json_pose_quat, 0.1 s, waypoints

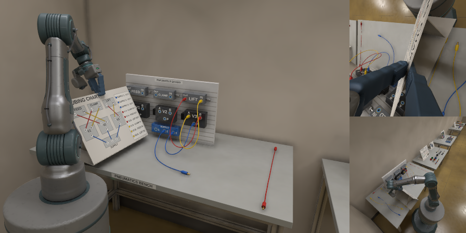R 424 167 279, -1 -49 -87, 1 87 -49, 2. Base. Camera -523 -722 593, 85 43 -31, 46 -89 3
{"arm": {"position": [0.424, 0.167, 0.279], "rotation": [0.004, -0.006, -0.967, 0.255], "gripper": 0.002}, "base": [0.000, 0.000, 0.000]}

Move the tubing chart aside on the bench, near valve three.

{"arm": {"position": [0.420, 0.182, 0.287], "rotation": [0.018, -0.071, -0.963, 0.260], "gripper": 0.000}, "base": [0.000, 0.001, 0.000]}
